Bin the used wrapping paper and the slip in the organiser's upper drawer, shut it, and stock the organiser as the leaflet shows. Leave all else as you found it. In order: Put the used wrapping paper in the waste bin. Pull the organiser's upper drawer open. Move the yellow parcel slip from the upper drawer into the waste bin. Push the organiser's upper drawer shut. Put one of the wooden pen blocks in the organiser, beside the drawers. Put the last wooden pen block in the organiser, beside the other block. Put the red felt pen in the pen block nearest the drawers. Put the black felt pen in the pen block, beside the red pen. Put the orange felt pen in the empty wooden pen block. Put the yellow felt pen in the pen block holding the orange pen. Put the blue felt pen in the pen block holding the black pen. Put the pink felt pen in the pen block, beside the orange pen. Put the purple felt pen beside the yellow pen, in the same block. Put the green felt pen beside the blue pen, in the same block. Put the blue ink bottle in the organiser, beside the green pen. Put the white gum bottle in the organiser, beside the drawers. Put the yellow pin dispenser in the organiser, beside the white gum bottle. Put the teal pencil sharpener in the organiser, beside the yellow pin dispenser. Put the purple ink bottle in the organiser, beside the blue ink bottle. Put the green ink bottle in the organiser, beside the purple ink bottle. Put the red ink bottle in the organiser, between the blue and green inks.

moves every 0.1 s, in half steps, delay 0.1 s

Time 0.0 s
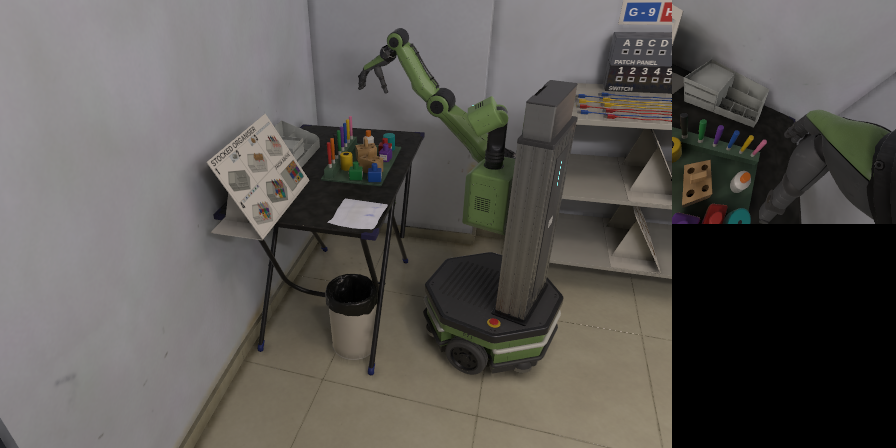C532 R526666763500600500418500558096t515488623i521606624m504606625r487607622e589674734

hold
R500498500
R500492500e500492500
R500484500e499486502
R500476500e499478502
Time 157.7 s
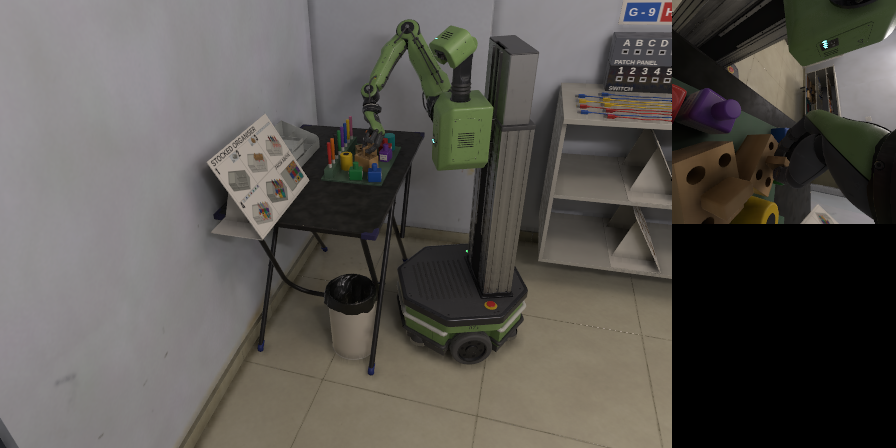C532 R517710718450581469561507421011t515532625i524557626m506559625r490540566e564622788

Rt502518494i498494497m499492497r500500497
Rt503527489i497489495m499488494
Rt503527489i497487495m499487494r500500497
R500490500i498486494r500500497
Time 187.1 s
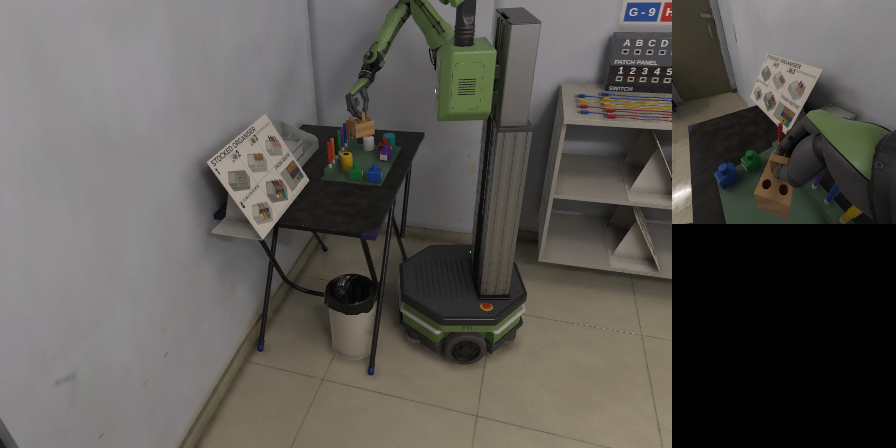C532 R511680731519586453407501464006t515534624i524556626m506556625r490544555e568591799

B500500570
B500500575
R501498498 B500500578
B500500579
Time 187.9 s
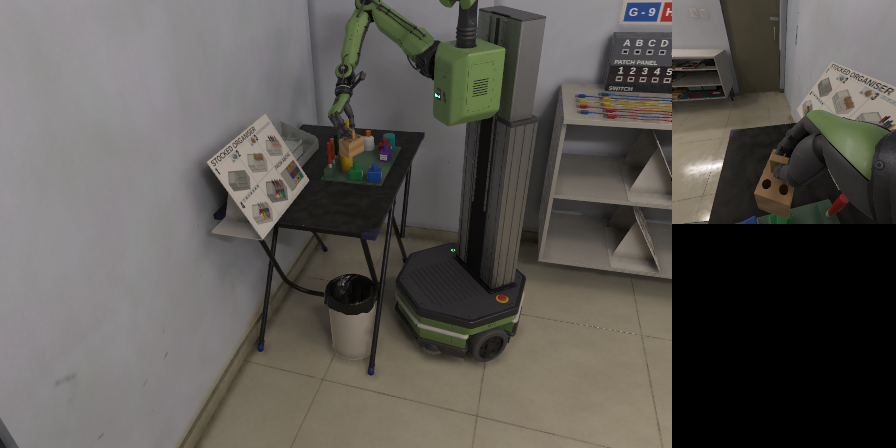C532 R500680687537586465430501429006t515535624i524556626m506556625r490544555e524591773

B500500544
B500500533
B500500519
hold
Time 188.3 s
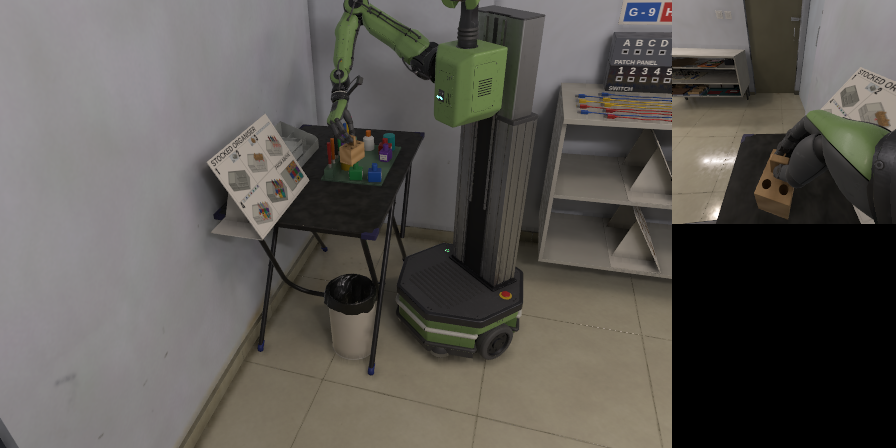C532 R501680674541586470439501421006t515535624i524556626m506556625r490544555e513591760

R499500502
hold
R500500500
hold
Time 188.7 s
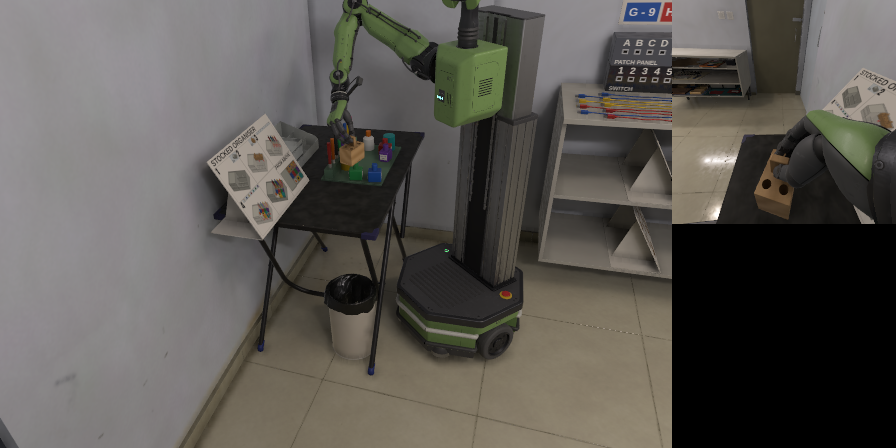C532 R501680673541586470439501421006t515535624i524556626m506556625r490544555e512591759

hold
R506496495496506502500
R514492488491512506500
R514484483486518510500
R509478484482524514500t503528488
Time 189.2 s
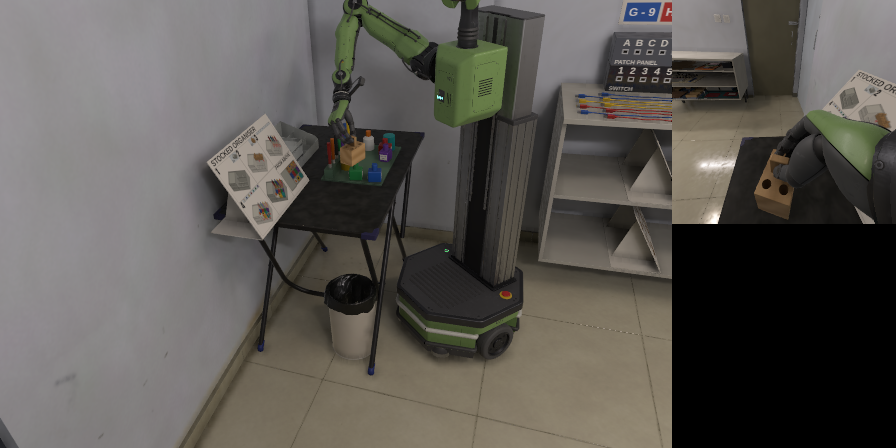C532 R502680672538586466436497423006t515535624i524556626m506556625r490544555e513593762

R491476489483528517500
R469476495484530518500
R452478503489532519500
R440478509490532517500
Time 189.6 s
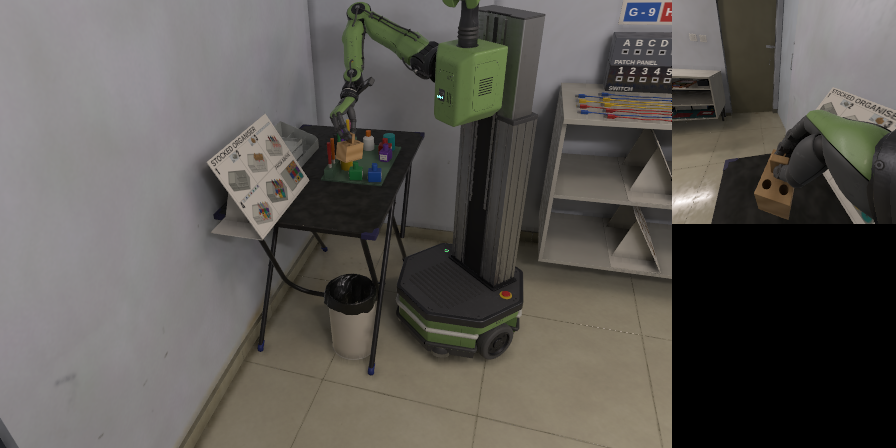C532 R499675669520584450424481438006t515535624i524556626m506556625r490544555e516601770

R437478517492532519500
R438478522492534519500
R440476526493536517500
R442474530493534517500
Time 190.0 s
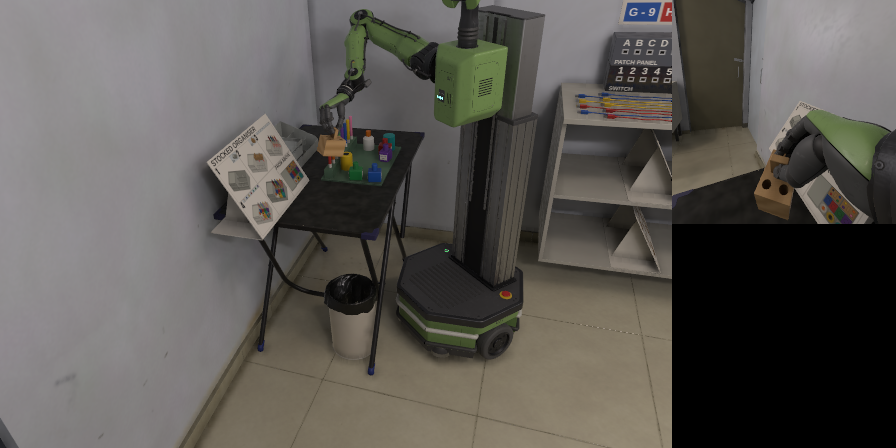C532 R485670672496582443415467459006t515535624i524556626m506556625r490544555e519608776

R444474534493534517500
R448476539491536516500
R451476541492536514500
R456476545494536513500
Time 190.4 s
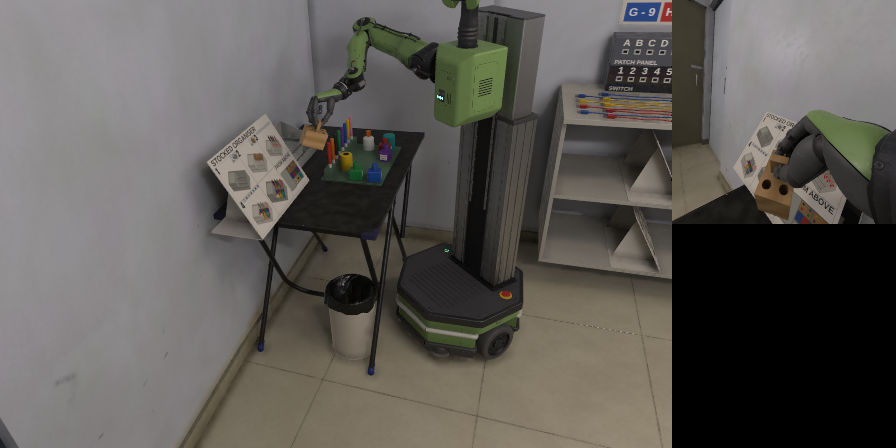C532 R472665679471577443412455484006t515535624i524556626m506556625r490544555e522617780

R458474549494538513500
R461476551493538510500
R466478555493538510500
R470480557494538508500
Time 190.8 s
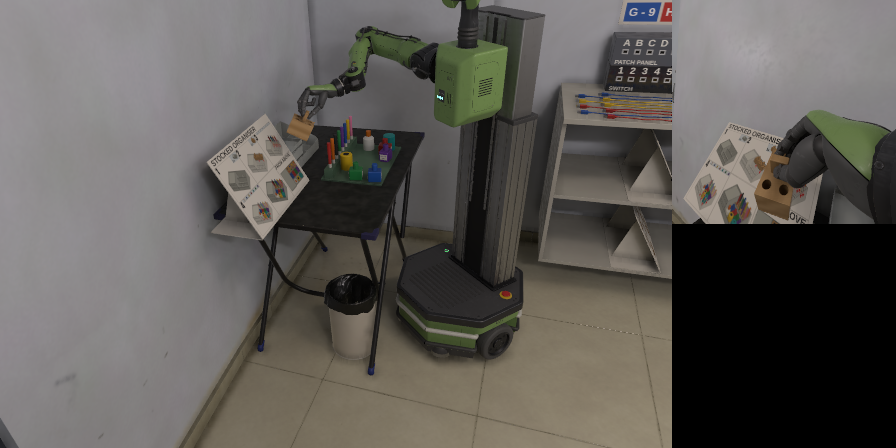C532 R463660689451571450415448509006t515535624i524556626m506556625r490544555e524624782

R476484559494538508500
R478484558494538505500
R486488558492538504500e509556501
R488486558493538503500e508562496
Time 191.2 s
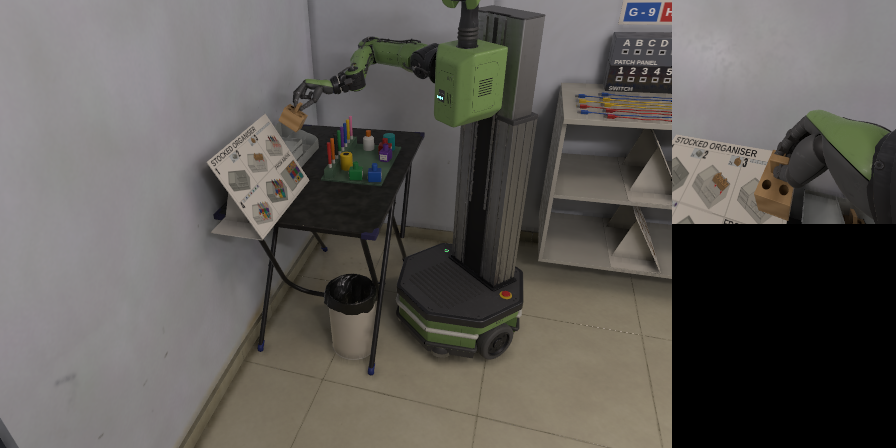C532 R456657702435566462424445534006t515535624i524556626m506556625r490544555e526634783

R494492557492538501500e507568493
R496494558491538499500e503556490
R492500560492538497500e501546488
R484504564493538495500e500532490
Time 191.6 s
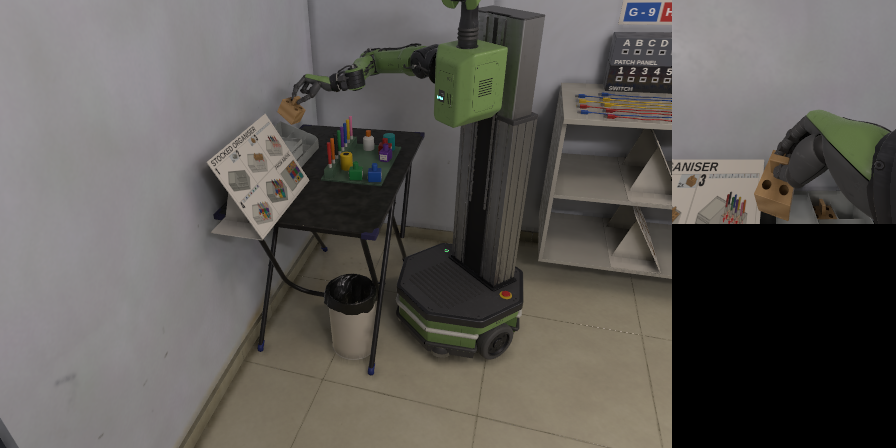C532 R454655715427564477437447557006t515535624i524556626m506556625r490544555e527647782

R480512569495538494500e498530489
R481516568493538493500e496530488
R483520566493538493500e498530486
R485520563494538491500t502528488i497486494m499488494e496528485
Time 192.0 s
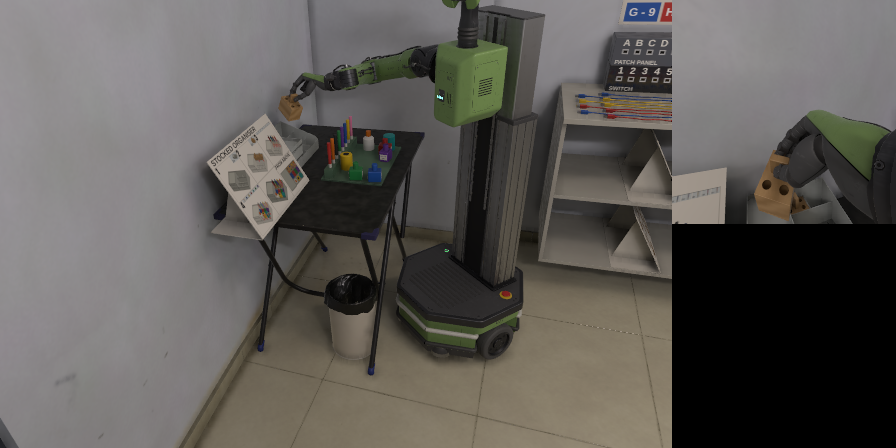C532 R451658729426567495453453575006t515535624i524556626m506556625r490544555e527654779

R488522562493536490500
R487526560491536489500
R484530557488536489500
R478534555486536488500
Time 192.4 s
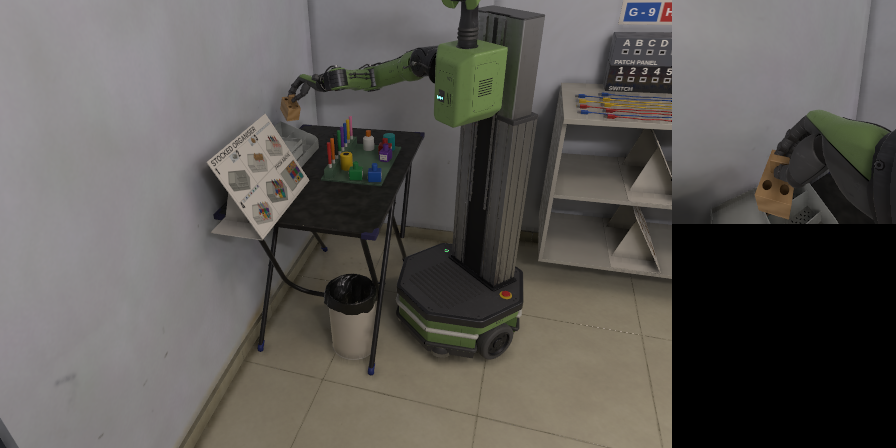C532 R448663742432572509471461587006t515535624i524555626m507556625r490544555e526661776

R471536555485534490500
R468538556484532491500
R467540557483534493500
R471538558483534496500
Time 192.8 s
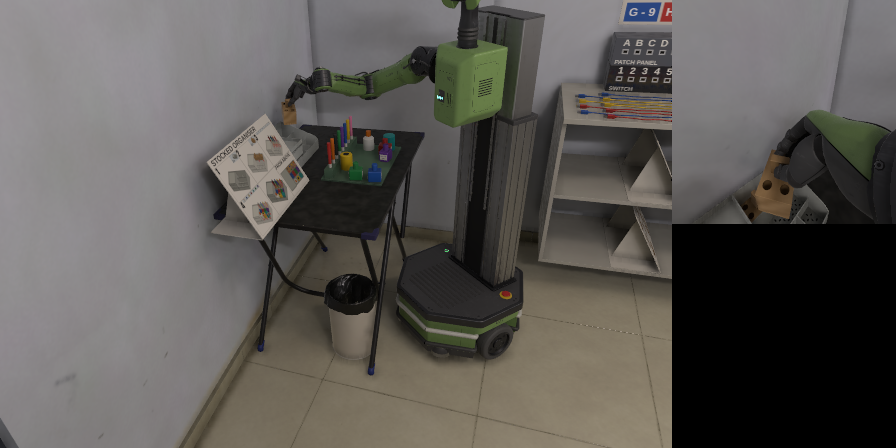C532 R442672754441579517492473596006t514535624i524555626m507556625r490544555e523667770

R478534558485534497500
R483532559485536497500t504527488m499486493
R486526558487534501500
R486520554489530505500
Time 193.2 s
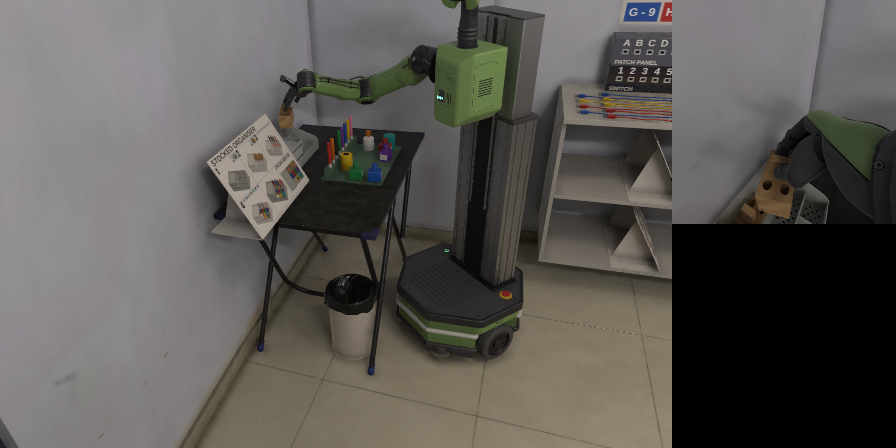C532 R437680767449583521516485598006t515535624i525555625m507556626r490544555e519669765

R484510547493522507500
R480502535493514510500
R487498518497506508500
R497498505
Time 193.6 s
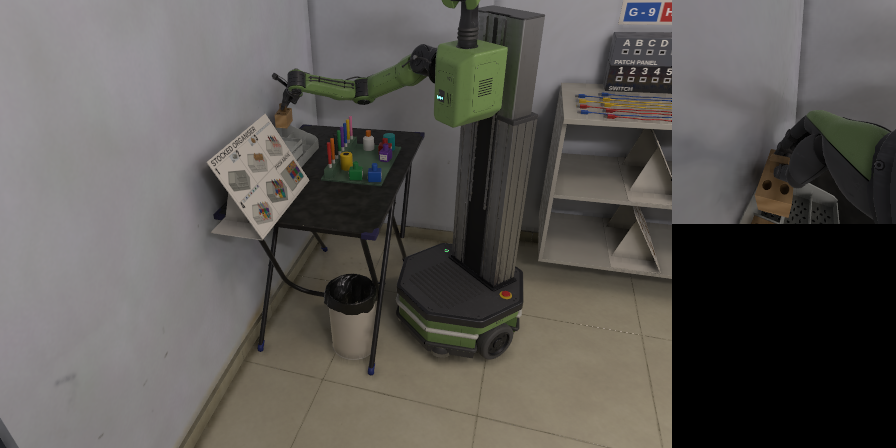C532 R433683777450583524533492594006t515535624i525555625m509556626r490544555e516668763

hold
hold
Rt505527489m496485492
hold
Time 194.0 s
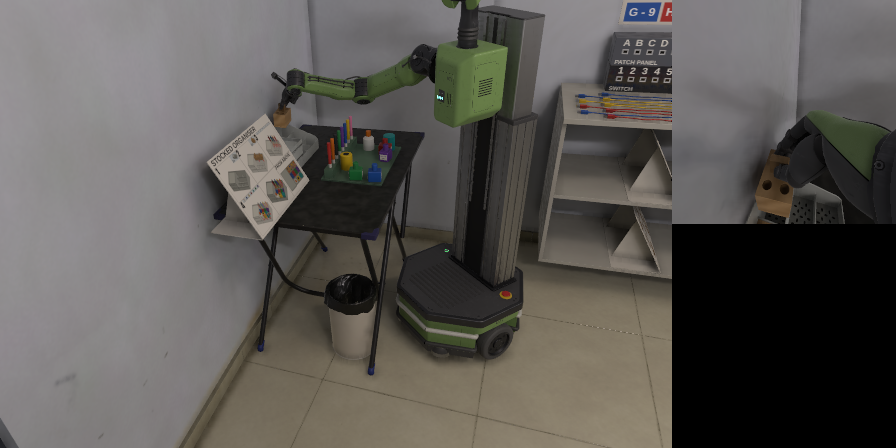C532 R433683778448582524533493594006t515535624i525555625m509556626r490544555e516668763

hold
hold
hold
hold
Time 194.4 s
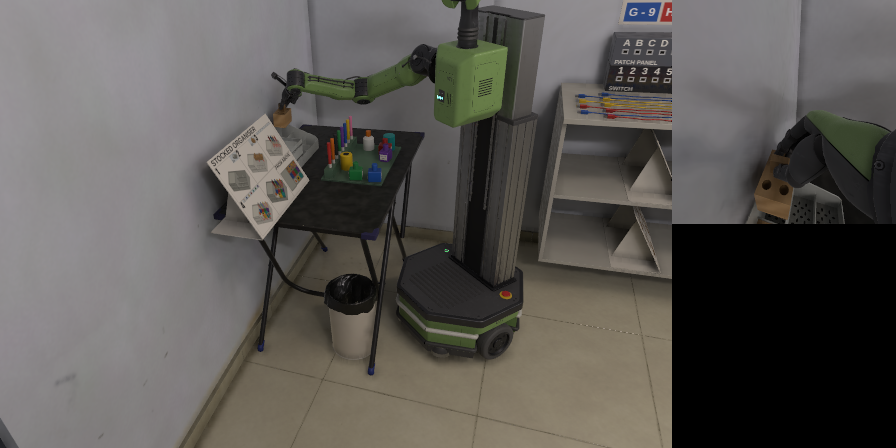C532 R433683778448582525533493594006t515534624i525555626m507556626r490544555e516668763

R501498498
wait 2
R500506503499504502500
R500514507496506502500
R497530508
R497542508
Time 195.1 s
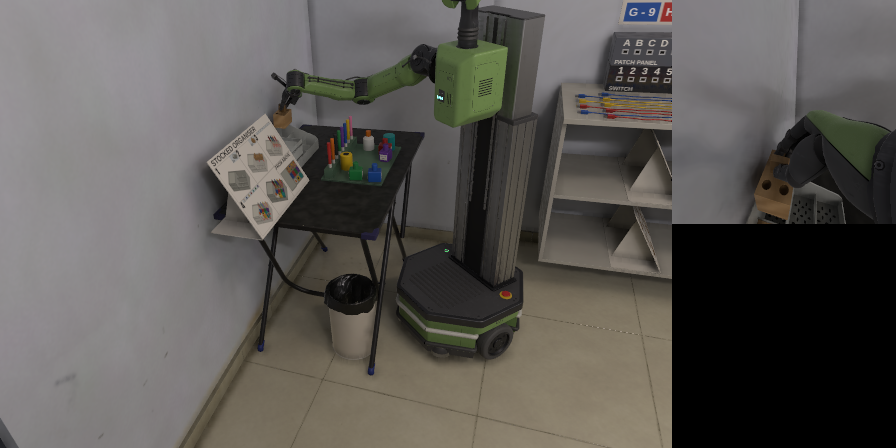C532 R433684778448582525536494593006t515534624i525555626m507556626r490544555e516668763

R498546506
R499538504499500502500
R500522503
R500508500
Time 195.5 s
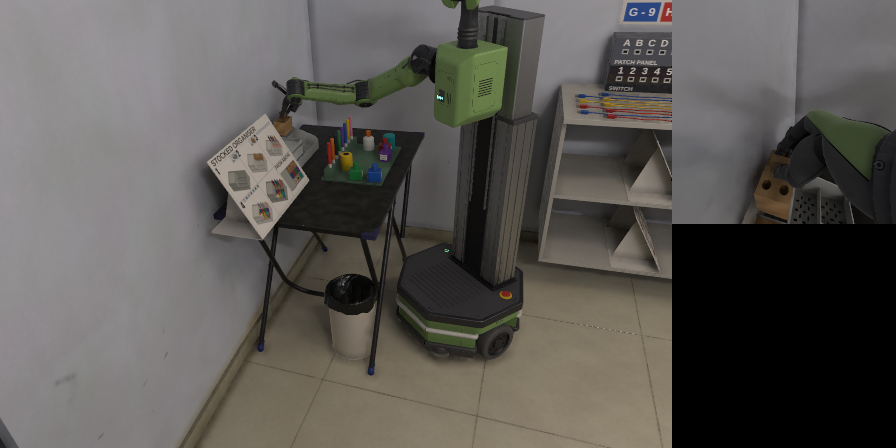C532 R432693780448582524536495593006t515534624i524555626m507556626r490544555e518671762

hold
R501498498
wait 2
R499498502
R497500505500500497500
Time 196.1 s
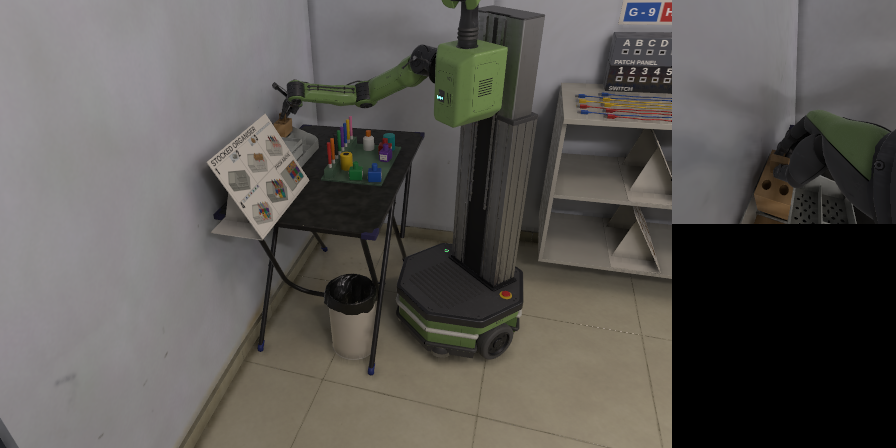C532 R432694780448582524536495593006t515534624i524555626m507556626r490544555e518671762

R498502506
R498504503
R499506502
R500508500
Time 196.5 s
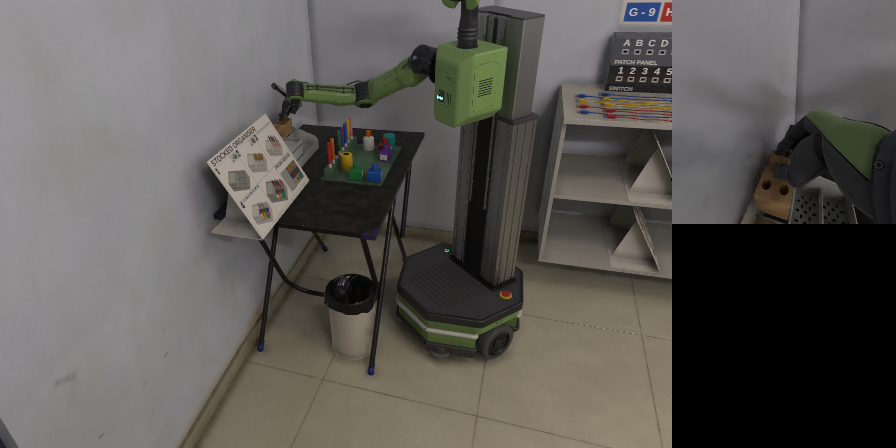C532 R431695781449583524536495593006t515534624i524555626m507556626r490544555e518671762

R500510500
R500510500498500499500
R500510500
R500508500498500499500
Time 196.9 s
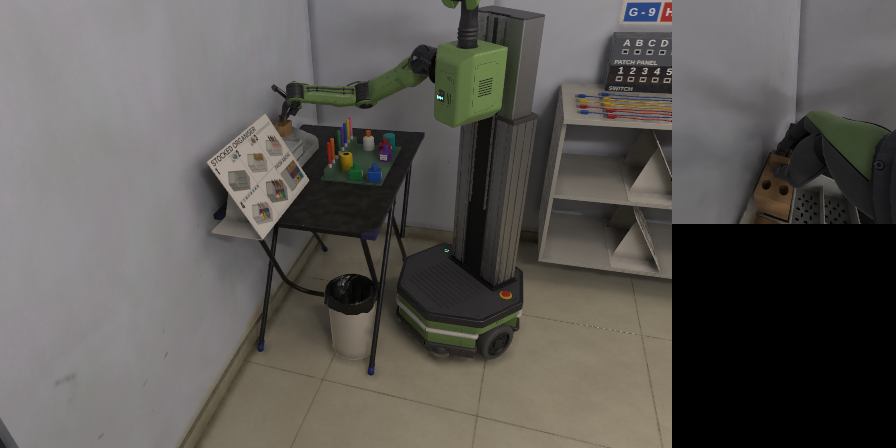C532 R431697781449583523536496593006t515534624i524555626m507556625r490544555e518672761

R500504500
hold
hold
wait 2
R497512500498500496500
